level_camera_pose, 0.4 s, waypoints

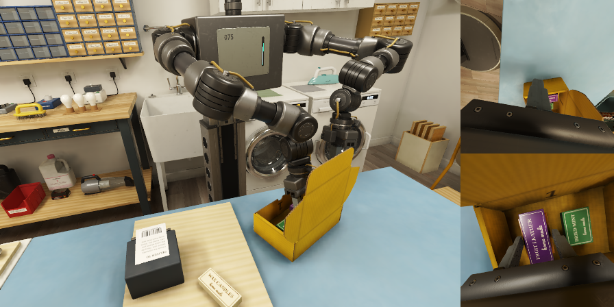R 213 504 580, 17 96 -22, -79 0 -62, 57. L 328 412 700, -11 97 -20, 32 -15 -94, 0. Base. Camera 1304, -2 45 89, 100 5 0
R553626395517596478421500438057 L582603425489597480532485406000 B500500500

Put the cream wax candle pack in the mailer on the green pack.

R551611392517596478421500439057
